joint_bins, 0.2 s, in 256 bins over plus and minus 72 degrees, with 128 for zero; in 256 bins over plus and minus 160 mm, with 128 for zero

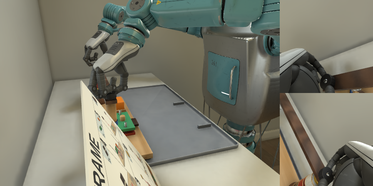R joints 115 29 -96 81 84 -59 29, 652 -107 187, 0 -1 -100, 90 44 0, 13, tips 17 27 106, 17 66 108, 7 44 72. L joints 122 34 -106 86 69 -82 83, 650 235 190, 0 1 -100, -87 -50 0, 13, tips 17 -27 106, 17 -66 108, 6 -43 72. Torso joints 212. Base. Camera 708 697 384, -26 -89 -37, -96 28 -1

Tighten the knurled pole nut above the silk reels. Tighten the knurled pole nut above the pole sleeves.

134 120 120 130 115 112 178 0 128 129 128 128 127 128 128 128 127 126 139 132 131 135 149 86 0 128 126 127 128 130 128 128 128 127 127 128 128 128
